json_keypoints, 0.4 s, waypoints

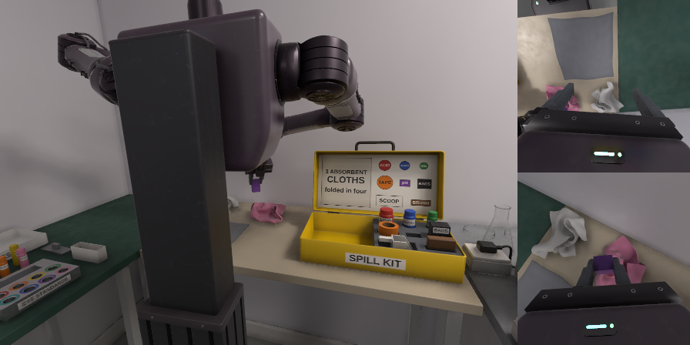R 590 82 154, 50 30 -81, 50 -87 -2, 32. L 419 312 312, 0 0 -100, 26 97 0, 110. Base. Camera -508 -256 450, 94 27 -22, 27 -96 -5
{"right": {"points": [530.1, 45.2, 251.4, 577.3, 104.5, 154.7, 603.3, 59.0, 153.8]}, "left": {"points": [418.6, 311.9, 431.6, 435.3, 374.6, 311.6, 401.9, 248.9, 311.7]}, "base": [0.0, 0.0, 0.000]}

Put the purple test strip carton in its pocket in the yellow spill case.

{"right": {"points": [424.6, -24.9, 266.5, 472.6, 13.0, 160.8, 485.3, -30.1, 160.7]}, "left": {"points": [418.9, 311.9, 431.5, 435.6, 374.8, 311.5, 402.2, 249.2, 311.4]}, "base": [-0.1, -0.1, 0.000]}
